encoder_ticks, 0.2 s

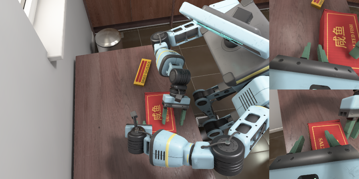R joints 116 -1 -76 101 -121 67 14, 457 215 81, 25 65 -72, 97 -13 21, 71. L joints -33 140 56 77 -23 66 -91, 601 187 54, -14 -68 -72, -98 21 -1, 24. Torso joints 226. Base. Camera 631 621 974, -3 -56 -82, -99 14 -6
3370,2038,1180,3195,669,2814,2204,71,1670,3639,2681,2919,1782,2798,1016,24,226,0,0,2048

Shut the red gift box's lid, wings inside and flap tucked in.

3360,2038,1171,3195,659,2807,2205,71,1669,3639,2681,2918,1783,2799,1016,24,226,0,0,2048
